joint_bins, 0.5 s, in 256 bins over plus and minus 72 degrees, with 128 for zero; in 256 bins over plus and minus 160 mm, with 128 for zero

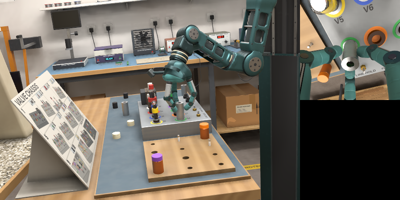R joints 26 7 119 16 -89 160, 430 -134 108, 0 0 -100, -100 1 0, 29, tips 0 -24 152, 19 11 151, -20 12 152. Torso joints 751. Base. Camera 1274 640 452, -65 -71 -26, -71 69 -10

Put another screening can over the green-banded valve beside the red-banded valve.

128 130 131 128 124 129 66 128 126 129 130 129 129 127 128 128 128 128 128 128
